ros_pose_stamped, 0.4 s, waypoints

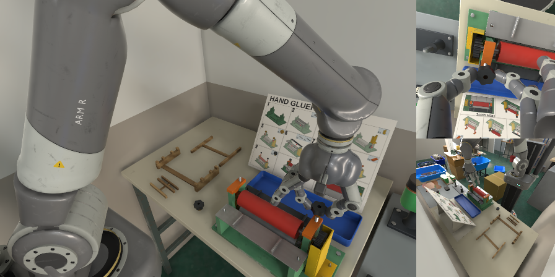R 451 -311 1050, 0 0 -100, -3 100 0, 27, tips 0 -26 175, 30 96 176, 0 24 177, -30 95 176. Base. Camera 16 -368 1518, 64 54 -55, 59 -80 -10
pose: {position: {x: 0.4514, y: -0.3111, z: 1.0497}, orientation: {x: 0.014, y: -1.000, z: 0.000, w: 0.001}}
gripper: {position: 0.0269}
thumb: {thumb_x: 0.0000, thumb_y: -0.0262, thumb_z: 0.1750}
index: {index_x: 0.0303, index_y: 0.0959, index_z: 0.1760}
middle: {middle_x: 0.0000, middle_y: 0.0240, middle_z: 0.1774}
ring: {ring_x: -0.0303, ring_y: 0.0947, ring_z: 0.1763}
base: {forward: 0.0000, left: 0.0000, turn_left: 0.000}

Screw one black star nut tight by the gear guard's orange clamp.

pose: {position: {x: 0.4512, y: -0.3113, z: 1.0464}, orientation: {x: 0.013, y: -1.000, z: 0.001, w: 0.000}}
gripper: {position: 0.0124}
thumb: {thumb_x: 0.0000, thumb_y: -0.0011, thumb_z: 0.1650}
index: {index_x: 0.0303, index_y: 0.0956, index_z: 0.1761}
middle: {middle_x: 0.0000, middle_y: -0.0147, middle_z: 0.1585}
ring: {ring_x: -0.0303, ring_y: 0.0949, ring_z: 0.1760}
